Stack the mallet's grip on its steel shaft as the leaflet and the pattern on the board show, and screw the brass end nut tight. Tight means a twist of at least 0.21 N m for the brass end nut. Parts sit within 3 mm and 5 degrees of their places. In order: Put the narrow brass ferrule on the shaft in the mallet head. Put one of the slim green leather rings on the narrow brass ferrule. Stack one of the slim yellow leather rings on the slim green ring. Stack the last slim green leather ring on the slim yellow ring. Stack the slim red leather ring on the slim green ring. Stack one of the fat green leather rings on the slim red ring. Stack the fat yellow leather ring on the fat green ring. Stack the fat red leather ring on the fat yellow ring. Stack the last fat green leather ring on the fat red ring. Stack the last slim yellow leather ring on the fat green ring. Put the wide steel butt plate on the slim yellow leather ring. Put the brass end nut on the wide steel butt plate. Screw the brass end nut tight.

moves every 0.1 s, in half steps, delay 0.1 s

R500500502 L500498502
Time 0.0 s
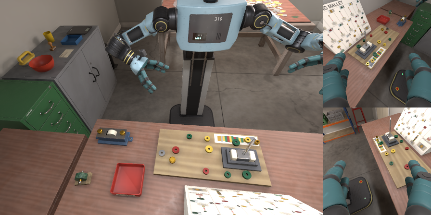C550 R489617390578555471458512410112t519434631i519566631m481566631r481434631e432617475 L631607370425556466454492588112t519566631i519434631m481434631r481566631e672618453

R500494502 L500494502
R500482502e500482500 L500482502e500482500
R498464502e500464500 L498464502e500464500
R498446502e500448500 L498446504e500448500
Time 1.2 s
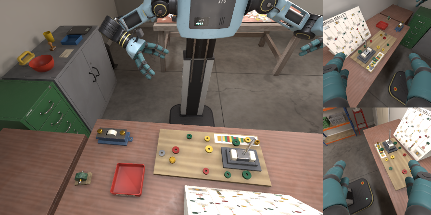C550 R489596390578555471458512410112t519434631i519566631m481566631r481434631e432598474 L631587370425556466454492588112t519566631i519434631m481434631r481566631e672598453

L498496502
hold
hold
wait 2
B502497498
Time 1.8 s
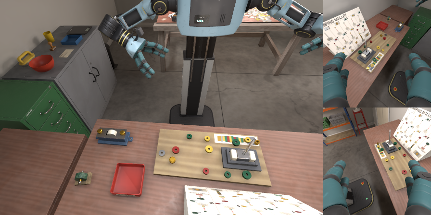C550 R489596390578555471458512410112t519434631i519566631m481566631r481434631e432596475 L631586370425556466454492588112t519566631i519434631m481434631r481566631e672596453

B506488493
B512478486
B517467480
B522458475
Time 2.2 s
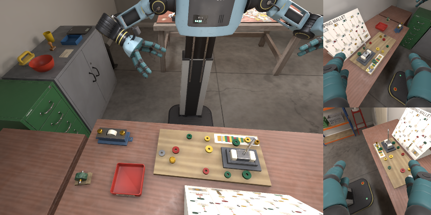C550 R484595390577556469456512411112t519434631i519566631m481566631r481434631e427596475 L626586367424556467456492589112t519566631i519434631m481434631r481566631e666596449

B526451471
L496498501 B528446467
B529442465
B530440464
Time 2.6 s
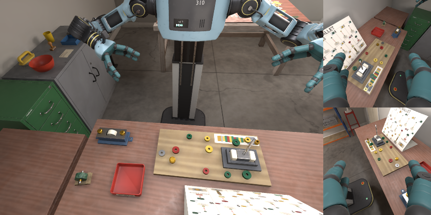C550 R453596386575555463449512415112t519434631i519566631m481566631r481434631e406596477 L593586352422557474463492593112t519566631i519434631m481434631r481566631e642596430

B530442464
B528445466
B526450470
B523457474
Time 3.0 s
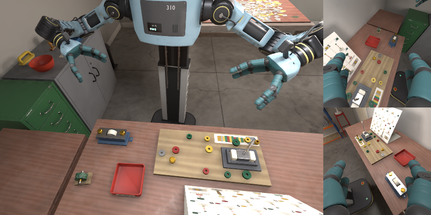C550 R418596387570555455440513421112t519434631i519566631m481566631r481434631e381596482 L553586338420557482473492596112t519566631i519434631m481434631r481566631e611596411

B518466479
B513475485
B507486492
hold
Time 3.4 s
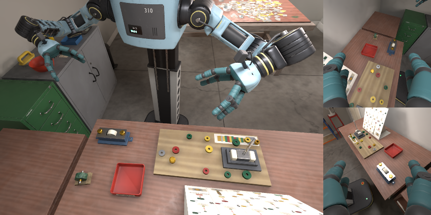C550 R396596389567555451435513425112t519434631i519566631m481566631r481434631e365596486 L528586331419557487479492598112t519566631i519434631m481434631r481566631e590597401

hold
hold
hold
hold
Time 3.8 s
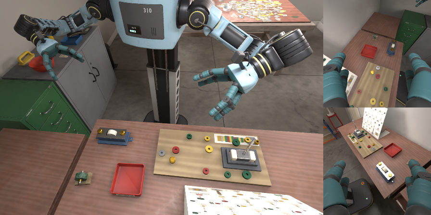C550 R396595389567556451435512425112t519434631i519566631m481566631r481434631e364596486 L528586331418556488480492598112t519566631i519434631m481434631r481566631e589596400

hold
hold
hold
hold
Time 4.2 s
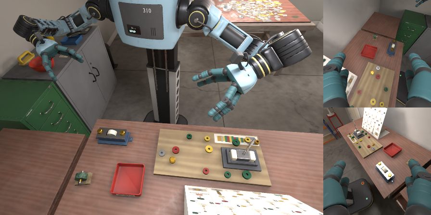C550 R395596389567555451435512425112t519434631i519566631m481566631r481434631e364596486 L526586331418557488480492598112t519566631i519434631m481434631r481566631e589596400

hold
hold
hold
L503474503499490498500t500489500i500511500m500511500r500489500
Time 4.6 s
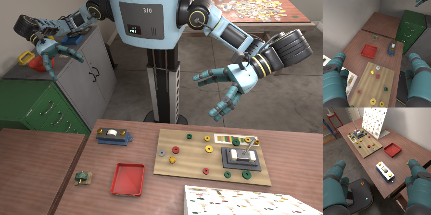C550 R395596389567555451435512425112t519434631i519566631m481566631r481434631e364596486 L527586331418556488480492598112t519566631i519434631m481434631r481566631e589596400

L511448506499480498500t500488500i500512500m500512500r500488500
L539432510498468496500t500489500i500511500m500511500r500489500
L566436513498462496500t500498500i500501500m500501500r500499500
L592470518498456496500t500491501i500514502m500514502r500486502
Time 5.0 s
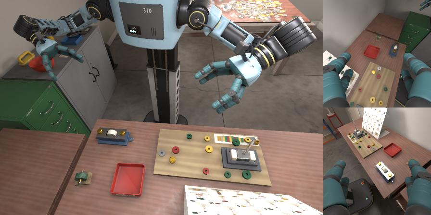C550 R395596389567555451435512425112t519434631i519566631m481566631r481434631e364596486 L529579331421557480470493595094t519555631i519445631m481445631r481555631e589595400

L605510518500454496500t500496500i500504500m500504500r500496500
L610546519500454496500i500502499m500502499r500498499
L607568518502454495500t500497500i500503500m500503500r500497500
L601578518502454495500t500484499i500524499m500524499r500476499
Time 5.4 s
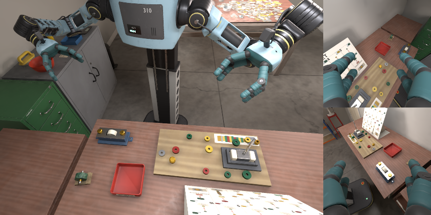C550 R395596389567555451435512425112t519434631i519566631m481566631r481434631e364596486 L546578333430559459446494584082t519549632i519451632m481451632r481549632e588602407

L594584517504454494500t500495500i500508500m500508500r500492500
L589590517504454494500t500505500i500495499m500495499r500505499
L588596517503452492500t500511500i500486499m500486499r500514499
L585600516503452492500
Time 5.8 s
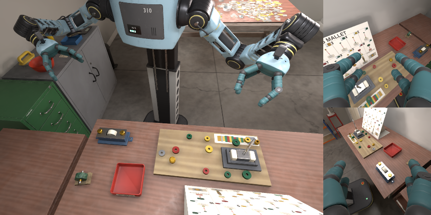C550 R395596389567555451435512425112t519434631i519566631m481566631r481434631e364596486 L565594335446561441424495564072t519546632i519457632m481457632r481543632e580615422

L582600515504452494500
L578602515504454494500
L575606514504454494500
L573610513504452494500
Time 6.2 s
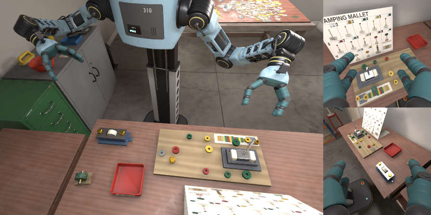C550 R395596389567555451435512425112t519434631i519566631m481566631r481434631e364596486 L577609337464563431410496544084t519550631i519450631m481450631r481550631e574620431

L568612512504452494500e436528544
L564612512505452496500e434528534
L559612512505454496500e435526525
L552616511505454496500e437524520
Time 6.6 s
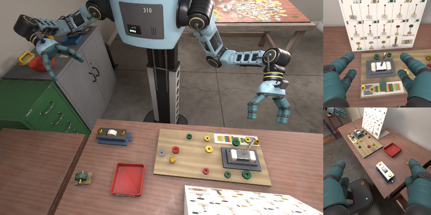C550 R395596389567555451435512425112t519434631i519566631m481566631r481434631e364596486 L590627339485565425402497517084t519550631i519450631m481450631r481550631e564625439

L550620509505454496500e436524512
L541624509505454496500e434524502
L534622508506454498500e432522492
L521610504504458498500e435520486
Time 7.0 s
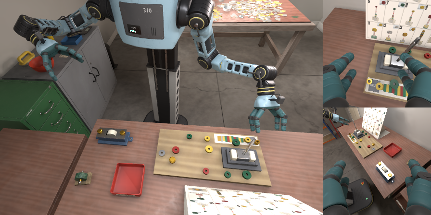C550 R395596389567555451435512425112t519434631i519566631m481566631r481434631e364596486 L599647340506567426400499490084t519550631i519450631m481450631r481550631e553629442

L512592503504466498500e445516482
L503560501
L501530502502490499500
hold
